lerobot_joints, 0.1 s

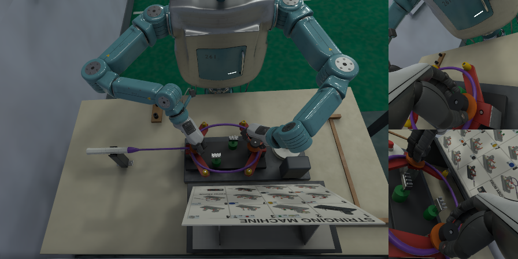R joints 94 45 -84 117 63 -65 42, 506 -111 181, -1 -1 -100, 83 56 -1, 34, tips 13 21 125, 24 70 125, 7 71 125. L joints 95 26 -82 71 120 -90 -85, 508 104 182, 1 0 -100, 64 77 1, 34, tips 15 -22 125, 25 -71 125, 6 -71 125. Torso joints 249. Base. Camera 868 -50 972, -47 -8 -88, 0 100 -9
{"right_j1.pos": 93.5, "right_j2.pos": 45.3, "right_j3.pos": -83.9, "right_j4.pos": 117.1, "right_j5.pos": 63.1, "right_j6.pos": -65.0, "right_j7.pos": 41.8, "right_grip.pos": 36, "right_thumb_x.pos": 13.5, "right_thumb_y.pos": 21.4, "right_thumb_z.pos": 124.5, "right_index_x.pos": 24.1, "right_index_y.pos": 70.3, "right_index_z.pos": 125.3, "right_middle_x.pos": 6.6, "right_middle_y.pos": 71.2, "right_middle_z.pos": 124.8, "left_j1.pos": 94.7, "left_j2.pos": 25.9, "left_j3.pos": -82.1, "left_j4.pos": 70.6, "left_j5.pos": 119.9, "left_j6.pos": -90.3, "left_j7.pos": -84.7, "left_grip.pos": 35, "left_thumb_x.pos": 15.0, "left_thumb_y.pos": -22.0, "left_thumb_z.pos": 124.6, "left_index_x.pos": 24.6, "left_index_y.pos": -70.5, "left_index_z.pos": 125.1, "left_middle_x.pos": 6.3, "left_middle_y.pos": -71.3, "left_middle_z.pos": 125.2, "t1.pos": 248.7, "forward.pos": 0.0, "left.pos": 0.0, "turn_left.pos": 0.0}

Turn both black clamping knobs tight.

{"right_j1.pos": 94.7, "right_j2.pos": 46.7, "right_j3.pos": -84.9, "right_j4.pos": 108.9, "right_j5.pos": 84.4, "right_j6.pos": -55.5, "right_j7.pos": 4.0, "right_grip.pos": 39, "right_thumb_x.pos": 13.5, "right_thumb_y.pos": 19.9, "right_thumb_z.pos": 124.6, "right_index_x.pos": 24.1, "right_index_y.pos": 72.0, "right_index_z.pos": 125.3, "right_middle_x.pos": 6.6, "right_middle_y.pos": 71.2, "right_middle_z.pos": 123.8, "left_j1.pos": 94.9, "left_j2.pos": 35.4, "left_j3.pos": -83.6, "left_j4.pos": 84.5, "left_j5.pos": 117.0, "left_j6.pos": -72.8, "left_j7.pos": -60.4, "left_grip.pos": 36, "left_thumb_x.pos": 15.2, "left_thumb_y.pos": -21.7, "left_thumb_z.pos": 124.6, "left_index_x.pos": 24.6, "left_index_y.pos": -70.9, "left_index_z.pos": 125.1, "left_middle_x.pos": 6.3, "left_middle_y.pos": -71.1, "left_middle_z.pos": 125.0, "t1.pos": 248.4, "forward.pos": 0.0, "left.pos": -0.1, "turn_left.pos": 0.0}
